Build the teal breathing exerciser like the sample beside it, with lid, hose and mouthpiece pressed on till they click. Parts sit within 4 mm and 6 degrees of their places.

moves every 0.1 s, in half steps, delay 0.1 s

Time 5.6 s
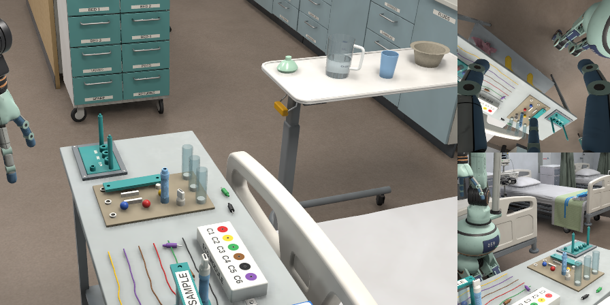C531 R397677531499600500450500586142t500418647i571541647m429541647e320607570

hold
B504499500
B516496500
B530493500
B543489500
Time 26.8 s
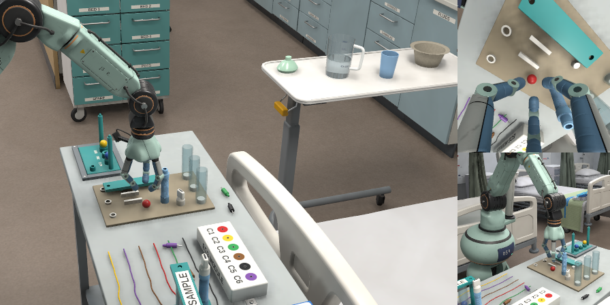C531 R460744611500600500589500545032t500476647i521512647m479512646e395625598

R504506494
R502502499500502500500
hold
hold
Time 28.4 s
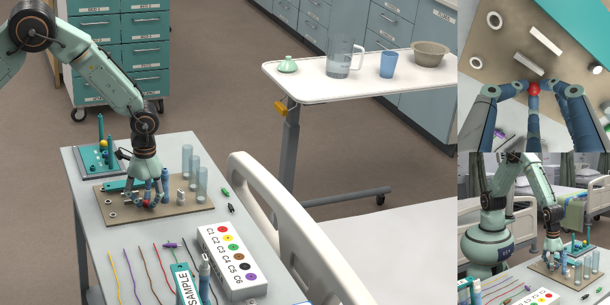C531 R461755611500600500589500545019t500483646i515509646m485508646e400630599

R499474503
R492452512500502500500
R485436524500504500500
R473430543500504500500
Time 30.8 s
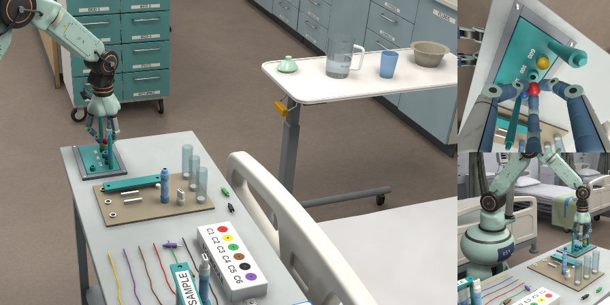C531 R424743675500600500594500534018t500483646i515509646m485508646e380626623

hold
R499514498
R498528496501500502500
R499532498
R500528500t500506497i493496497m506496497
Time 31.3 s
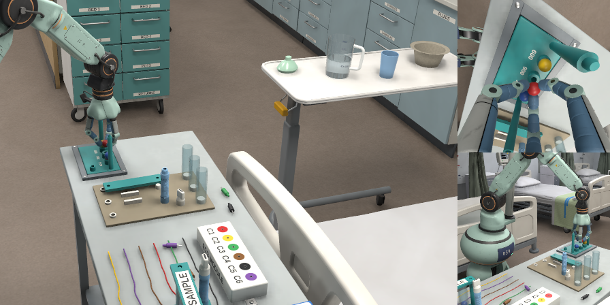C531 R424747674500600500594500534018t500483646i515509646m485508646e382627625

R500518500t500502499i498499499m502499499
R500506500t500499500i501501500m499501500
Rt500497500i503502500m497502500
Rt500497500
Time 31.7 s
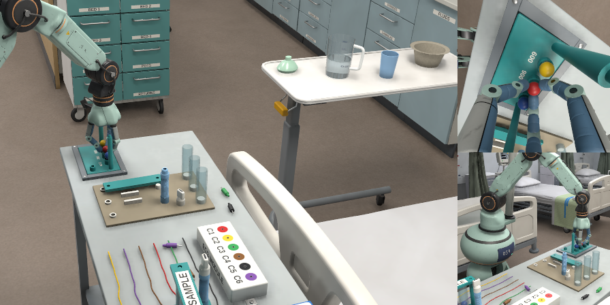C531 R424750674500600500594500534021t500482646i516509646m484509646e383628625

hold
Rt500498500
R500498500t500498500i501500500
R500488500i501501501m499501501
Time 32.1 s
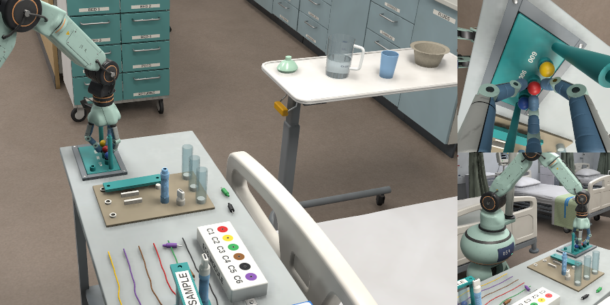C531 R424750674500600500594500534026t500479646i518511646m482510646e383628625

R500474500
R504452498500494500500t500499501i501501501
R512436497500490500500i501500500
R534432487500484500500
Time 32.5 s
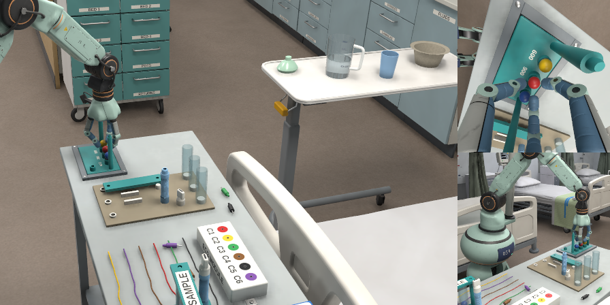C531 R425742674500600500593500537029t500478646i519511647m481511647e380624622

R558436478500476500500
R578450469500474500500
R590462466499474498500
R594474464497472499500
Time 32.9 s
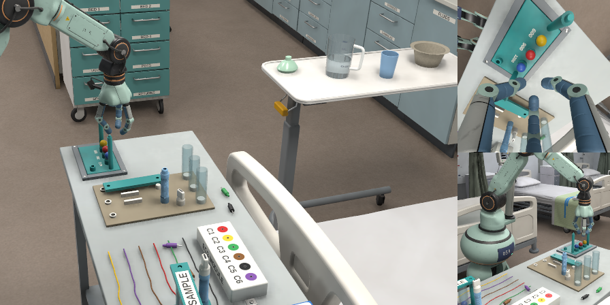C531 R439730669500600501585500552029t500477647i519511647m481511647e383624617

R595482463497472499500t500495500i505503500m495503500
R597488463499472498500t500492500i507504500m493504500
R595490463499474498500m493504500
R595494463499474498500
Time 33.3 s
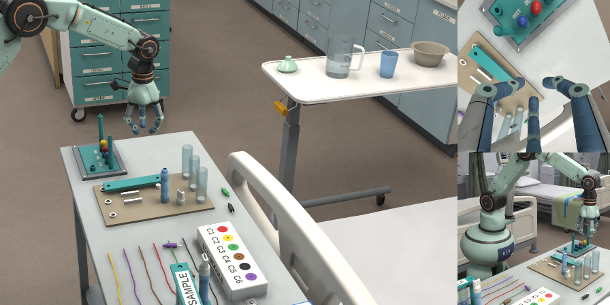C531 R460726660500600500572500569039t500472647i524514647m477514647e394631616

R595498463500474500500
R588500467500476500500
R577502472499478498500
R556502479501484497500
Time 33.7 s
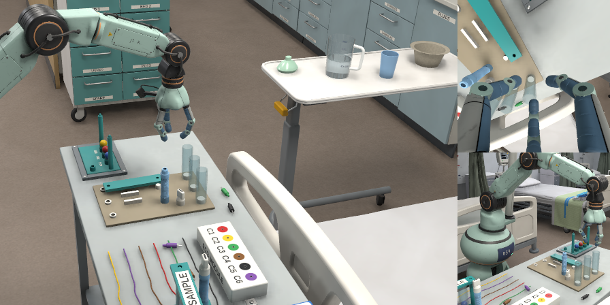C531 R480725653499600500558501582045t500469647i526515647m474515647e406643615

R534502487501490497500
R515500493
hold
hold
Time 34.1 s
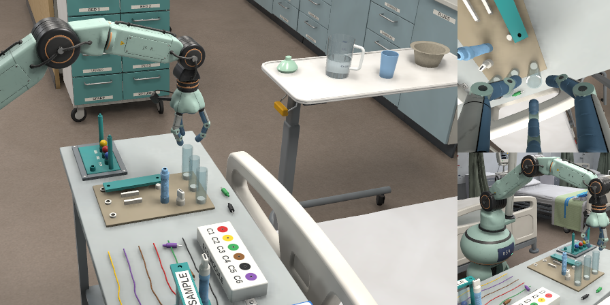C531 R486725650500600500552500585045t500469647i526515647m474515647e408646615

hold
hold
R501510502t500503499i497498499m503498499
R503520501498500501500t500507498i492495497m508495497
R503528501t500503499i497498499m503498499
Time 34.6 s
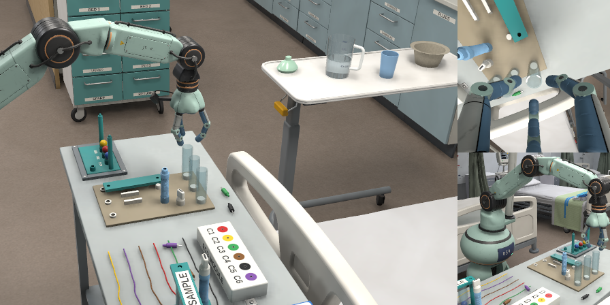C531 R486727650500600500552500585043t500471647i525515646m475515646e409647615

R501530502t500506498i494496498m506496498
R500526500t500503501i499499502m501499502
R500520500t500502501
R500512500t500501502i499500502m501499502
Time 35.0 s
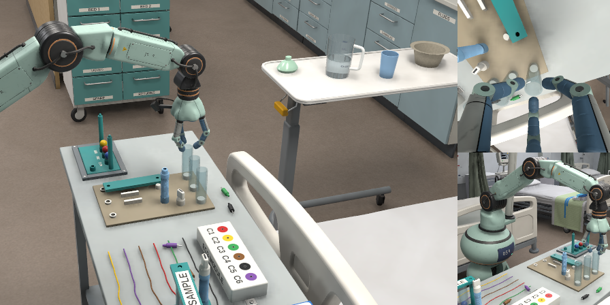C531 R487733650500600499552501585031t500477646i520511646m480511646e410649616

Rt500504500i496498500m504498500
Rt500505500i495498500m505497500
Rt500501499i498499499m502499499
R500498500t500504498i493496497m507496497
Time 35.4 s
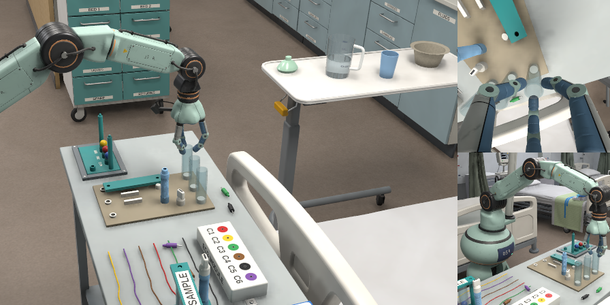C531 R487734650500600499552501585029t500478647i519511647m481511648e410649616

R500488500t500508496i488493494m512493494
R498474501t500511495i486492492m515492492
R489460505i486492493
R474452512
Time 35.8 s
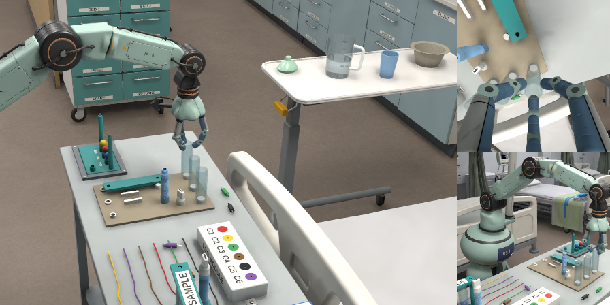C531 R486728651500600499552500585026t500479646i518510646m482510646e409647615

R446456527i487493494
R421466538500498500500
R406478545
R401488543
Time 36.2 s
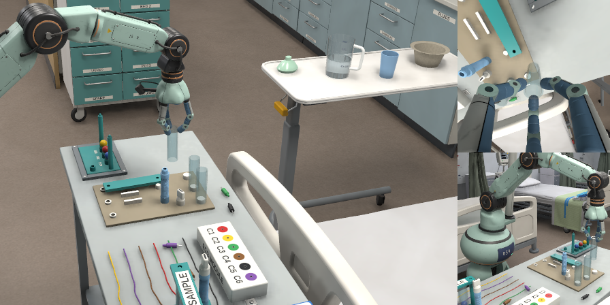C531 R470721658501600500551500586026t500479646i518510646m482510646e397634616

R400494541500498500500
R400498536
R398502531
R396504523500500500500
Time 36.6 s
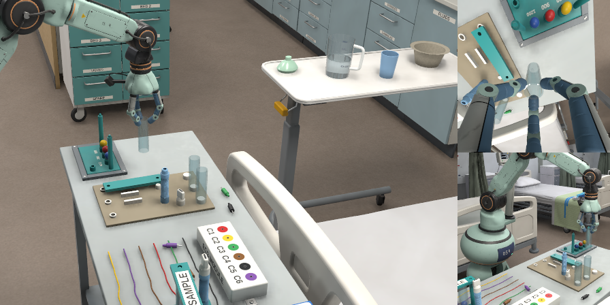C531 R448720667502600499551500586026t500479646i518510646m482510646e384624616

R400502508500498500500
R412500496
R439500490
R465502490m513492493
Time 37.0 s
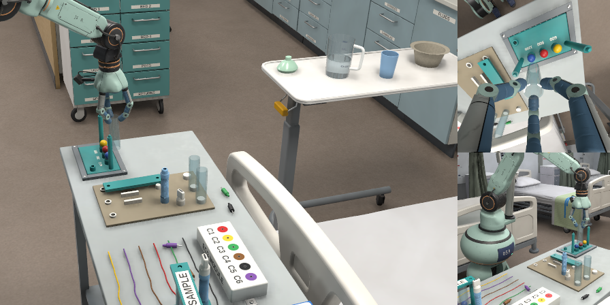C531 R429721667502600499550499587026t500479646i518510646m482510646e374617612

R484502494
hold
hold
hold
R502508499
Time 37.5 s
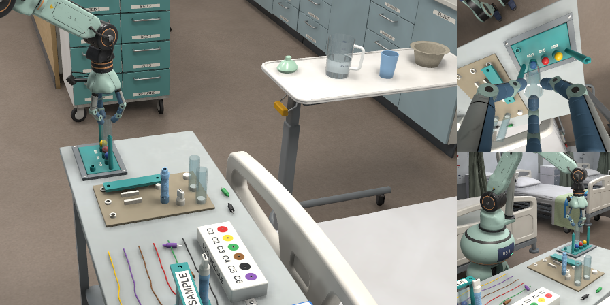C531 R427721666502600499550500587026t500479646i518510646m482510646e373616612

R502518499501500502500
R501526497
R501532497499500503500
R502532499
